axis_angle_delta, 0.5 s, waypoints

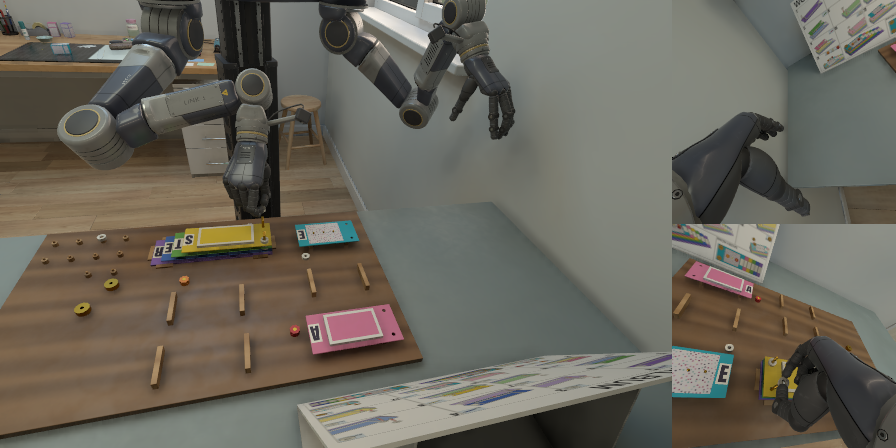R 436 -142 881, 8 11 -99, 79 -61 0, 3, tips 17 33 107, 18 59 108, 7 44 69, -10 41 61, -22 40 55. L 495 337 1032, 4 1 -100, -99 -10 -4, 96, tips 15 12 123, 21 -106 124, 4 -106 125, -13 -107 122, -28 -104 102. Base. Camera 1000 -305 1311, -67 41 -62, 47 88 8

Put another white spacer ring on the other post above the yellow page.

right position: 0.1 0.0 -0.9; rotation: 0.83 -0.56 0.02 0.1; gripper: 0.0; thumb: 0.0 0.3 -0.1; index: 0.0 -0.3 -0.1; middle: 0.0 0.0 0.1; ring: 0.0 0.0 0.0; little: 0.0 0.0 0.0
left position: 0.0 0.0 0.0; thumb: 0.0 0.0 0.0
base: 0.0 0.0 0.0
